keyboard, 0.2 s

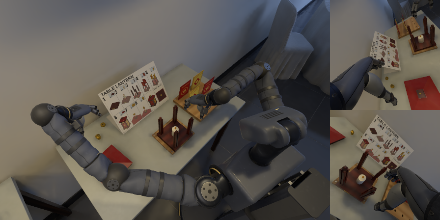R 149 760 567, -2 100 0, -76 -2 65, 83, tips 15 -3 124, 21 95 126, 4 95 125, -13 94 122, -27 91 108. L -328 650 422, 0 100 0, -39 0 -92, 96, tips 15 12 123, 21 -106 124, 4 -106 125, -13 -107 122, -28 -104 102. Base. Camera 1795, 0 79 61, 100 0 0

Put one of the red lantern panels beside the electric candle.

R> d17 f6 w39 e1 x21 thumb 0 7 0 index 0 -8 0 middle 0 -9 0 ring 0 -9 0 little 0 -10 0
